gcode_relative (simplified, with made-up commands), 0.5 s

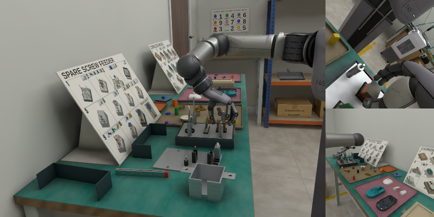R 404 -139 67, -1 1 -100, -77 64 1, 36, tips 12 15 105, 20 63 105, 5 64 106, -8 34 54. Base. Camera 880 512 369, -37 -88 -30, -91 41 -6

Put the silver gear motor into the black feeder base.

G91 G1 X-4.2 Y-18.4 Z44.5 A-0.4 B-0.1 C-12.0 S40.9
M100 (thumb) -0.2 -2.7 0.0
M100 (index) 0.0 2.9 0.0
M100 (middle) 1.0 1.9 0.0
